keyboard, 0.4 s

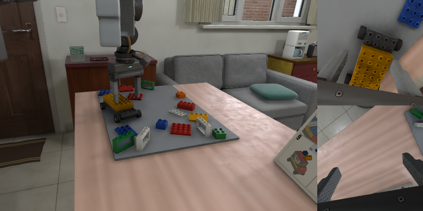R -48 22 302, 0 100 0, 2 0 100, 110. L -104 269 734, 0 100 0, -77 0 -64, 76. Base. Camera 1184, 1 38 92, 100 -2 0

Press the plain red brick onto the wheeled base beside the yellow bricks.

L> d54 w20 q27
